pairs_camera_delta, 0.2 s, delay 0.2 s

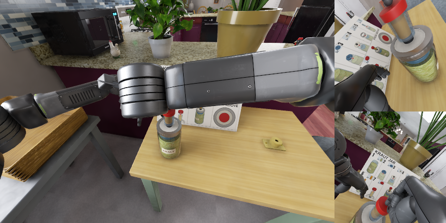R 6 -13 407, 8 53 84, 37 -80 47, 0, tips 21 44 80, 17 48 125, 6 43 74, -10 40 66, -23 38 60. L -69 42 578, 3 77 64, -95 22 -23, 96, tips 15 12 123, 21 -106 124, 4 -106 125, -13 -106 122, -28 -105 102. Base. Camera 513, -3 -76 -65

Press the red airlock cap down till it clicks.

R: position x=+1 y=+15 z=+12 rotation rx=+0.1 ry=+0.0 rz=+0.0 thumb thumb_x=+1 thumb_y=+0 thumb_z=+0 index index_x=+0 index_y=-2 index_z=+0 middle middle_x=+0 middle_y=+0 middle_z=+0 ring ring_x=+0 ring_y=+0 ring_z=+0 little little_x=+0 little_y=+0 little_z=+0 | L: position x=+0 y=+0 z=-1 thumb thumb_x=+0 thumb_y=+0 thumb_z=+0 index index_x=+0 index_y=+0 index_z=+0 middle middle_x=+0 middle_y=+0 middle_z=+0 ring ring_x=+0 ring_y=+0 ring_z=+0 little little_x=+0 little_y=+0 little_z=+0
